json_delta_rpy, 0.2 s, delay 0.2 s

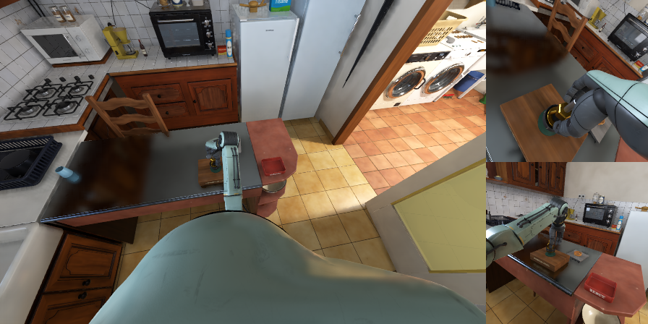R 659 16 114, -6 7 -100, 92 39 -3, 53, tips 23 18 149, 27 90 150, 5 91 150, -16 91 146. Camera 99 -17 853, 56 -13 -82, -23 -97 0

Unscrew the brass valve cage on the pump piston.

{"arm": {"position": {"x": 12.4, "y": 4.0, "z": -5.5}, "rotation": {"roll": -3.9, "pitch": 8.2, "yaw": -3.0}, "grip": 0.44, "thumb": {"thumb_x": -1.4, "thumb_y": 1.5, "thumb_z": -0.4}}}
